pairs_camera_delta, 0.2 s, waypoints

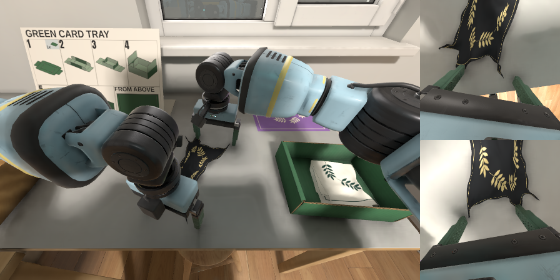R 18 -7 505, 2 68 73, -96 -19 21, 108. L -78 152 343, 1 72 70, 92 27 -29, 108. Base. Head 0 46. Camera 1151, 0 -70 -72

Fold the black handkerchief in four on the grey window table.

R: position x=+1 y=-1 z=-1 rotation rx=-0.3 ry=+0.8 rz=-0.8 grip=+1 | L: position x=-1 y=-16 z=-9 rotation rx=-0.6 ry=+0.5 rz=-0.7 grip=-4 | base forward=+0 left=+0 turn_left=+0.0 | head pan=+0.0 tilt=-0.6
